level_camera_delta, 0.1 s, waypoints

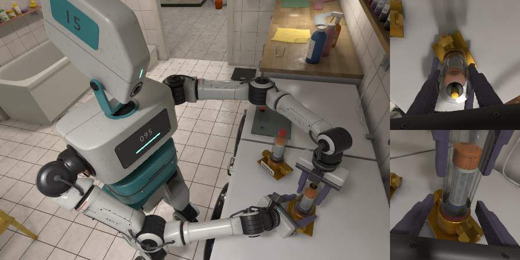R 305 804 410, 79 47 40, 46 0 -89, 81. L 313 724 412, 0 100 0, 70 0 -71, 53. Base. Camera 1702, -7 69 72, 100 10 0

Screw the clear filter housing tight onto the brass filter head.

R507509502500500500500 L501504501501599499487 B500500500
